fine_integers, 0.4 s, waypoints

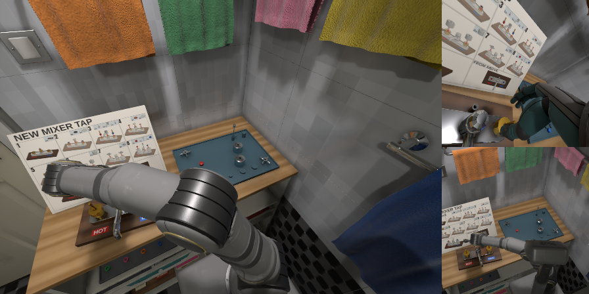R 436 253 141, 1 1 -100, 77 -64 0, 42, tips 10 12 105, 20 66 105, 5 67 105. Base. Camera 13 123 623, 65 -32 -69, -45 -90 0
43606,25311,14113,-28361,-13342,-141,4211,1024,1192,10455,2047,6598,10545,524,6728,10520,0,0,0

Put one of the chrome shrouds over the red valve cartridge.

43832,7914,12890,-27734,-14714,-86,6058,1195,257,10448,1983,7527,10540,521,7655,10508,6,19,4
